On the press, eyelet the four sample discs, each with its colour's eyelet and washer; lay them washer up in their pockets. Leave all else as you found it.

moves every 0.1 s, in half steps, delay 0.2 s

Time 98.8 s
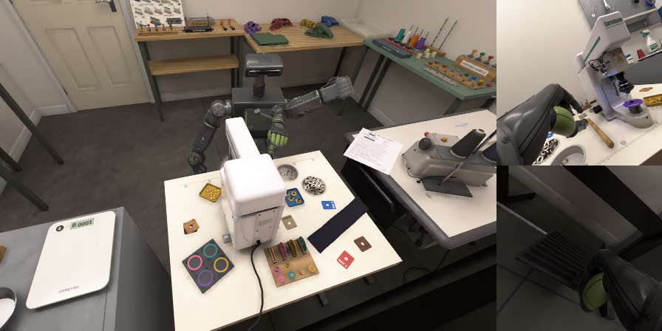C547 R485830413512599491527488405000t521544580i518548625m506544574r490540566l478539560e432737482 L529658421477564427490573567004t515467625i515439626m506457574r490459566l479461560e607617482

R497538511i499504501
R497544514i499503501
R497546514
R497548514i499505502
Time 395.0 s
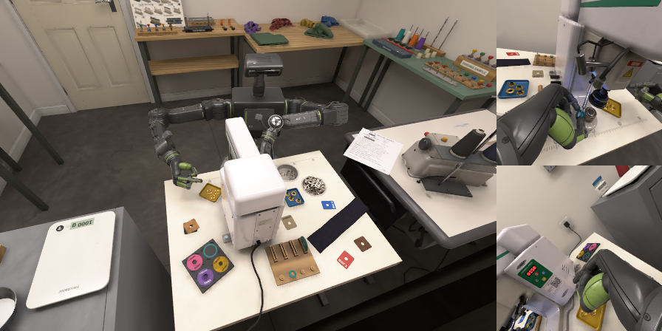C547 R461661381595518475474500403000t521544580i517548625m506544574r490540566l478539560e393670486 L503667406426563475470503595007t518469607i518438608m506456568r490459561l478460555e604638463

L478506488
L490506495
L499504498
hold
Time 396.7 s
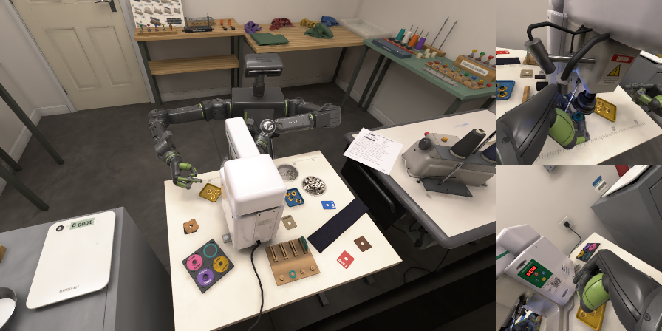C547 R461661381595518475474500403000t521544580i517548625m506544574r490540566l478539560e393670486 L495669401426563475470503595013t518473606i517433608m506457573r490459563l479461558e596639459

L538488512m500500501l500500501
L554492518r500501501
L565492521r500501501e558500525
L565492521e558498530
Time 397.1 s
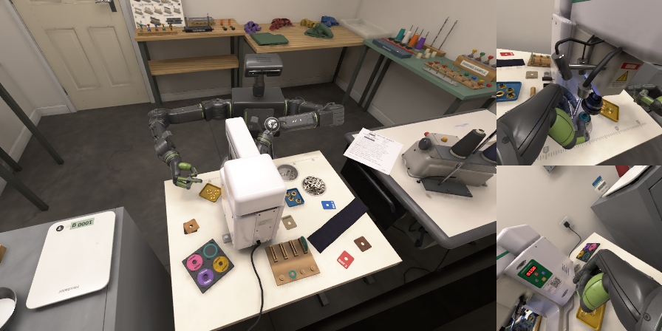C547 R461661381595517475474500403000t521544580i517548625m506544574r490540566l478539560e393670486 L501668403426563475470503595014t518473606i517433608m506457574r490459565l478461559e600638461

L550494516e544498525
L535496511
L516498507
hold
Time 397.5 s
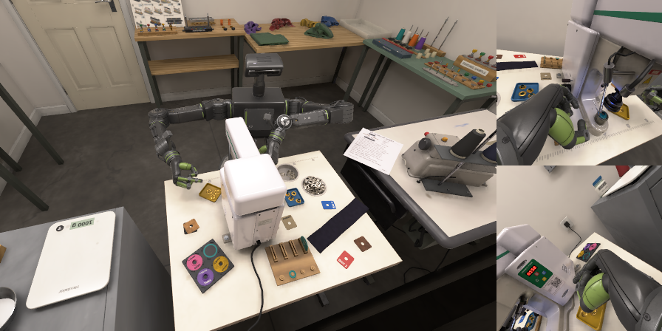C547 R461661381595518475474500403000t521544580i517548625m506544574r490540566l478539560e393670486 L513667407426563475470503595014t518473606i517433608m506457574r490460566l479461559e612638467

hold
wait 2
Lt500502504i499497506
Lt500512514i498485515
Lt500526517i498471516
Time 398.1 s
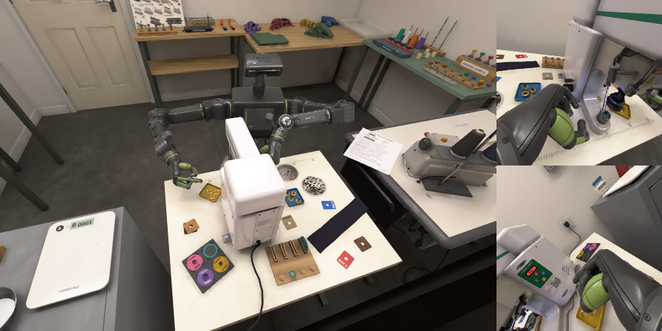C547 R461661381595518475474500403000t521544580i517548625m506544574r490540566l478539560e393670486 L514667407426563475470503595014t518473607i517433608m506457574r490460566l479461559e614638468

Lt499531512i499468508
Lt499525503
Lt498513500i501491499
Lt498507499
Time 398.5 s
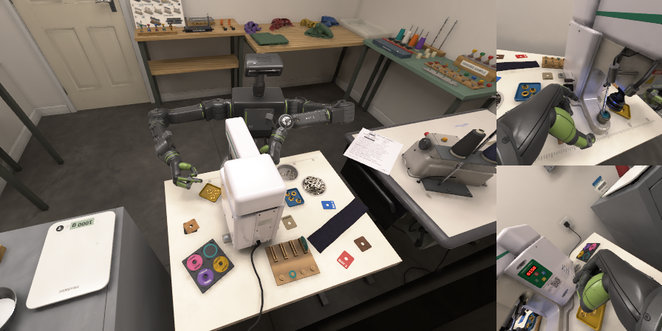C547 R461661381595518475474500403000t521544580i517548625m506544574r490540566l478539560e393670486 L514667407426563475470503595059t517502625i515400625m506457574r490460566l479461559e614638468

hold
hold
L520494497499506494500t500495501i500505501
L540490492497512488500t500486501i500511501
